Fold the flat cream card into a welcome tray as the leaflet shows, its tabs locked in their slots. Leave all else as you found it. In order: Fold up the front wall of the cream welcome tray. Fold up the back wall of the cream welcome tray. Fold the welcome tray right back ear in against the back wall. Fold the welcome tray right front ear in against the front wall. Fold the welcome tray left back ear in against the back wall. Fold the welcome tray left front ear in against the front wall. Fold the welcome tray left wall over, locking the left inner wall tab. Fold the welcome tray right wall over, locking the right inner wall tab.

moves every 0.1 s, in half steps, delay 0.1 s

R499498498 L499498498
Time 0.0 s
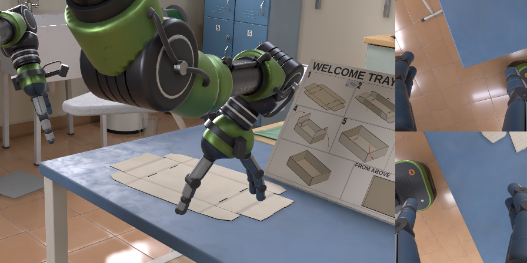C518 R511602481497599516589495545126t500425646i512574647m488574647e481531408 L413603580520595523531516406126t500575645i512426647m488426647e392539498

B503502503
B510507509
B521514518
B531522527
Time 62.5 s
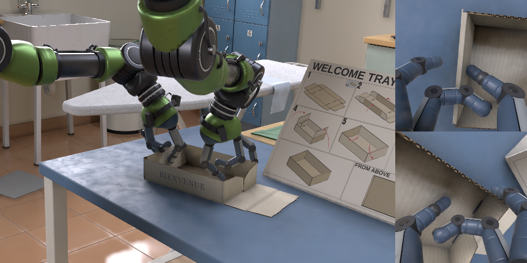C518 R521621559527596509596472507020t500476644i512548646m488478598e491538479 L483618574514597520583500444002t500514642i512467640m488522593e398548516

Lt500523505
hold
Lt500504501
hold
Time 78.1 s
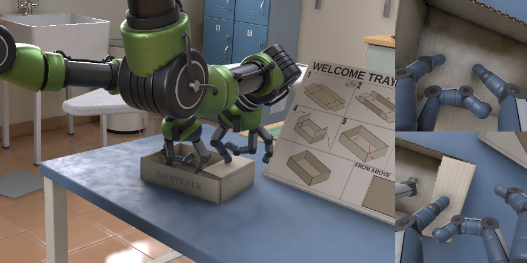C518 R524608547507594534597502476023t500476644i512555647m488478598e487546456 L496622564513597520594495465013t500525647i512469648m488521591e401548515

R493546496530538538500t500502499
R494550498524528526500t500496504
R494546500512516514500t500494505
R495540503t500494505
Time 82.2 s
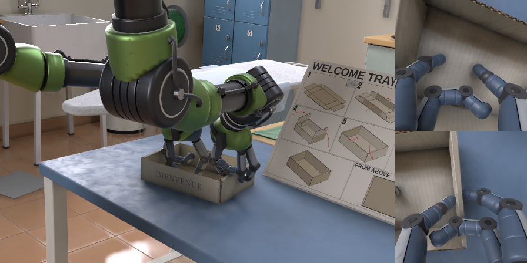C518 R522618541515597521582500443000t500485645i512508640m488476594e481548449 L496622564513597520594495465013t500526647i512470648m488521591e401548515

Rt500504499m500506511
Rm500506511
R502504501499500498500
R502504501493502488500
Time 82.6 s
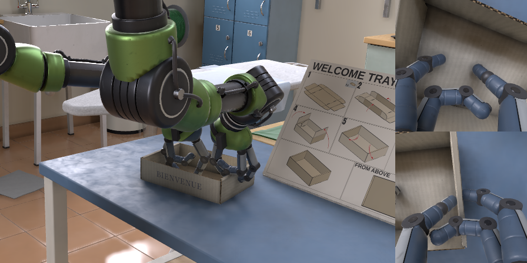C518 R522618541515597521582499443000t500486645i512508640m488476596e481548449 L496622564513597520594495465013t500526647i512470648m488521591e401548515

R502506501487504480500
R499506502485506475500
R499506502485508473500
R499506502485508473500
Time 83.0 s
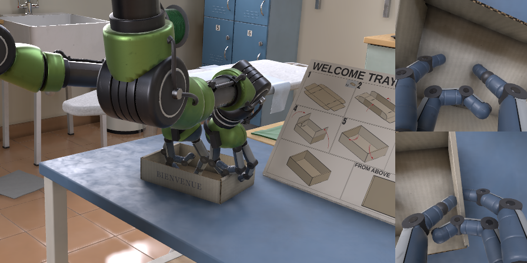C518 R522618541527595513579485441000t500486645i512508640m488477598e480548449 L496622564513597520594495465013t500526647i512470648m488521591e401548515

R501506502488506478500
Rm500500497
R502508501498500493500m500498494
Rm500497492
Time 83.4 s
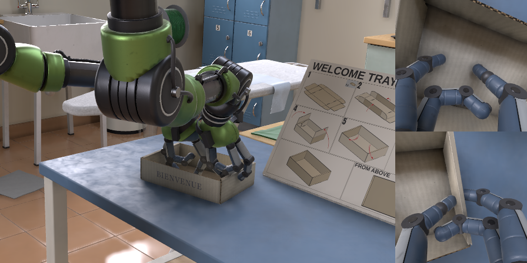C518 R522617541538592505575473439000t500485645i512508640m488479598e479548450 L496622564513597520594495465013t500526647i512470648m488521591e401548515

hold
Rm500499500
Rm500501504
R502508501
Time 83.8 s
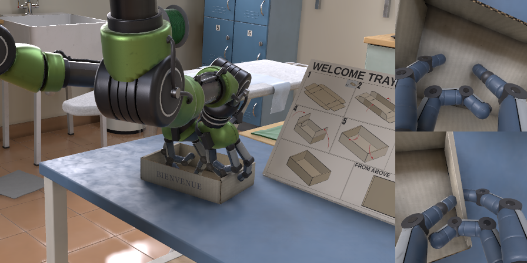C518 R522618541539592506574472439000t500486645i512507640m488476593e479548450 L496622564513597520594495465013t500526647i512470648m488521591e401548515

R504516501
R504524501
R506530502m500503504
R506532500m500504507
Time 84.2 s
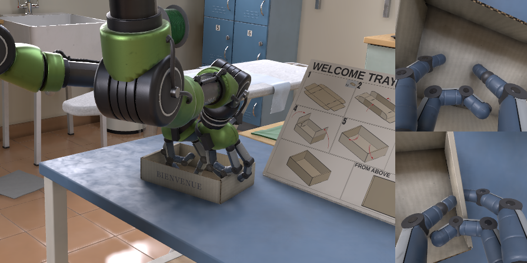C518 R522618541539592506574472439000t500486645i512507639m488477594e479548450 L496622564513597520594495465013t500526647i512470648m488521591e401548515

R506534500m500505511
R506534500m500506511
Lt500499497i500495498
R509534498m500506511 Lt500499496i500493497
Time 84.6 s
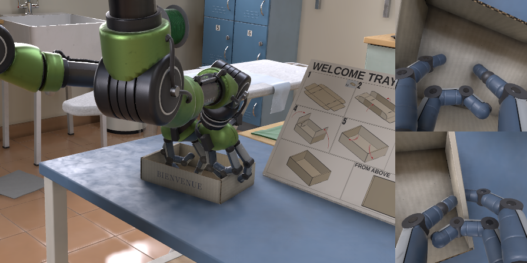C518 R522619541539592506574472439000t500487645i512508639m488478593e479548451 L496622564513597521594495465014t500526647i512470648m488521591e401548516

R509534498 Lt500499496
Lt500498498i500492499
Lt500499501i500492502
Rt500488500i500508500m500499505 Lt500499504i500498503
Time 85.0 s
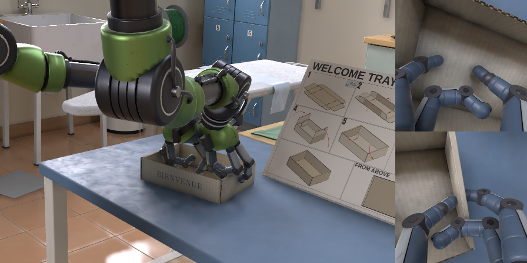C518 R522619541539592506574472439000t500487645i512509639m488479592e479548451 L496623564513597521594495465014t500525642i512467643m488521591e402548516

Rt500490498i500507499m500498504
Rt500491497i500507498m500498503
Rt500493500i500509500m500499506 Lt500504503i500502503
Rt500497502i500511502m500502509 Lt500506503i500504503
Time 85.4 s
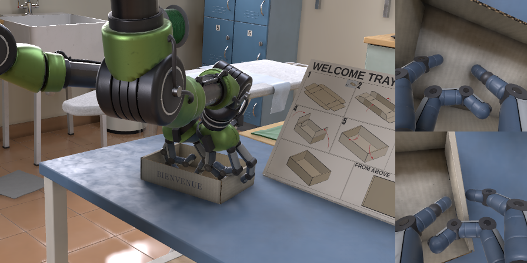C518 R522619542539592506575472440002t500477642i512515638m488477588e479548451 L496623563513597520594495465013t500523645i512467646m488521591e402548516

Rt500499502i500512502m500505512 Lt500508503i500505503
Rt500501501i500512502 Lt500508503
Rt500501500i500509500 Lt500508502i500500502
Ri500506500m500505511 Lt500507501i500497501
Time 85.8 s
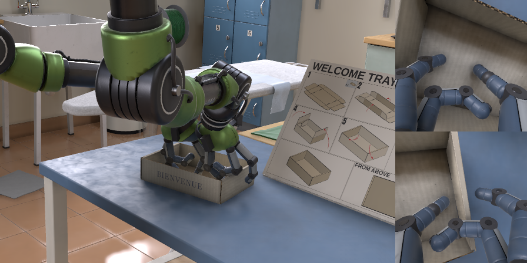C518 R522619542539592506575472440012t500475645i512529640m488478590e479548451 L496622564513597521594495465014t500526646i512471647m488521591e402548516

R507530496500500500500m500505511
hold
Rm500505511
hold
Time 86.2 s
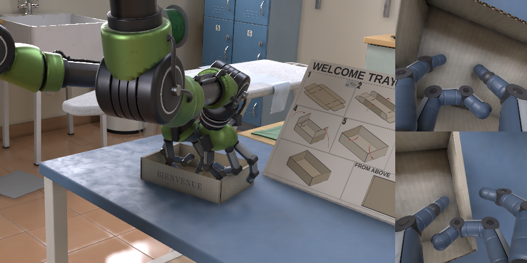C518 R522619542539592505574472439014t500475645i512533640m488480591e479548452 L496623564513597521594495465014t500527646i512470647m488521591e401548516

Rm500504510
R509518492m500503509
R507494492
R504480493m500502508
R504480495m500502508
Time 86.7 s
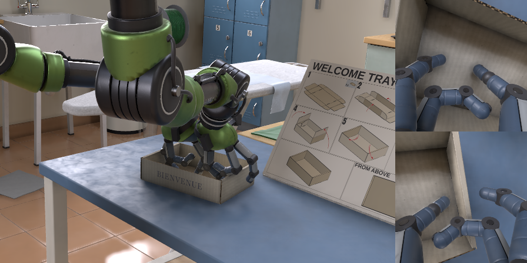C518 R522619542539592504574471439015t500475644i512533640m488480594e479548451 L496623564513597520594495465014t500526646i512470647m488521591e401548515

R502488499m500499505
Ri500500503m500497501
Rt500500501i500497503m500497498
Ri500496503m500498497
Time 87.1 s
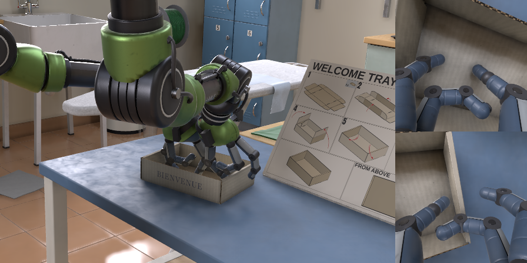C518 R522616541539592505574472439015t500475645i512534642m488480600e479548450 L496623563512597521594496465013t500525645i512469647m488521591e401548515

Rt500499501i500498503
Ri500500503
Ri500502503
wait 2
R500482500503498503500 L493498494
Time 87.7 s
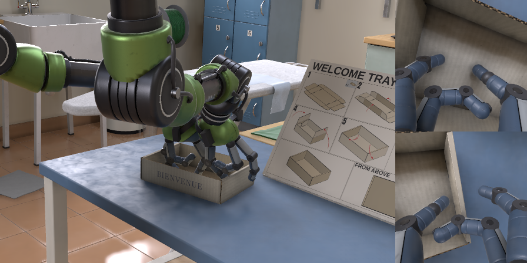C518 R522616541539592506575472440014t500474646i512533647m488478598e479548450 L496623563512597520594496465013t500525645i512469647m488521591e401548515

R501462498507498506500 L493468494
R502448492510496509500 L490436493t500499500i500497499
R503444484511494512500 L487410494
R501442477515494513500 L478402491
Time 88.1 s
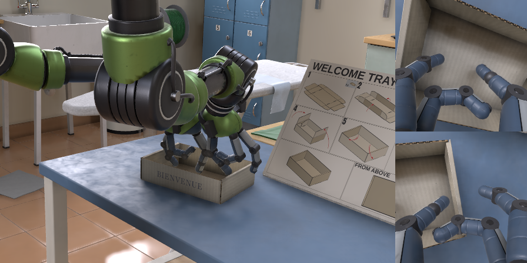C518 R523610541535593510577477440014t500474646i512533647m488478598e478549448 L495616563511598519594496465018t500529646i512468647m488521591e400548514

R499446475514494515500 L477408493
R499464481512496510500 L482438497
R503484490 L492470500
hold
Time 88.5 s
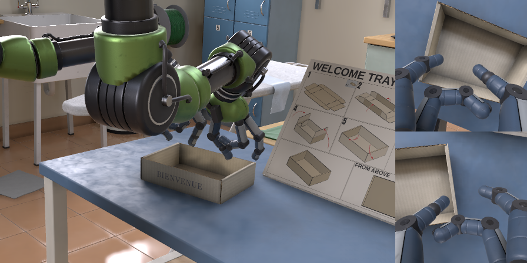C518 R522602537528594519580488441014t500474646i512533647m488478598e476549443 L492602562511597519594496465015t500526646i512467646m488521591e396549512

hold
R498500499
hold
hold
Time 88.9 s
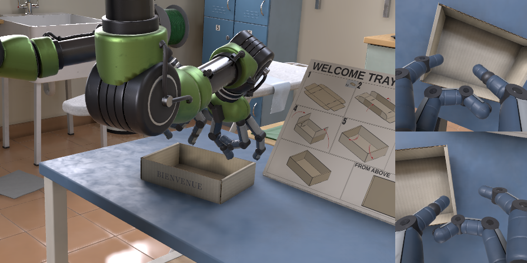C518 R523602537528594519580488441014t500474646i512533647m488478598e476549443 L492602562511598519594496465015t500526646i512467646m488521591e396549512

R497498497 L497500497
R497498497 L495500496
R497498497
R497500497
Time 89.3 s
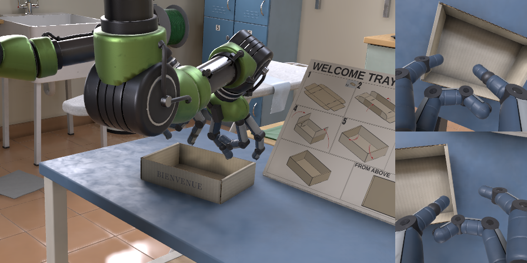C518 R522602537528594519580488441014t500474646i512533647m488478598e476549442 L491602562511598519594496465015t500526646i512467646m488521591e395549512

L499498498
hold
hold
R496484480502500501500t500496500i500496500m500511524 L468486497506506500500t500504499i500504500m500494523
R494470463502500499500t500487500i500504500m500554548 L435472495512512502500t500513500i500496501m500443556
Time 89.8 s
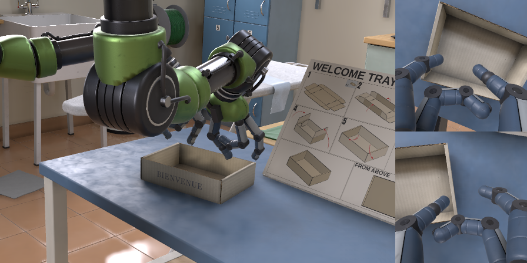C518 R522602537528594519580488441014t500474646i512533647m488478598e476549442 L491601562511598519594496465015t500526646i512467646m488521591e395549512

R491458447504500499500t500480500i500514500m500556542 L410460494516516503500t500521500i500487500m500436551
R490456443505500497500t500475500i500522500m500563522 L404456492517516505500t500525500i500478500m500437527
R490458443505500497500t500474499i500526499m500543505 L404456492517516505500t500526500i500474500m500458506
R493460446505500497500t500475500i500525500m500538501 L406458493517516505500t500526500i500473500m500465500
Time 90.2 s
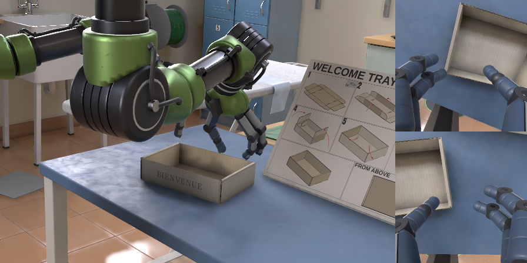C518 R521595529528594521580489441067t500455646i512544647m488533646e472549435 L478596561512596526591501458069t500546646i512456647m488464647e385549505

R493460446505500497500t500479499i500517500m500522500 L407460495517516505500i500482500m500474499
R494460450505500497500t500487500i500510500m500512500 L414462495515516505500i500489499
R494472463i500507499m500507499 L438472496512510503500t500506499i500495499
Rt500498500m500505499
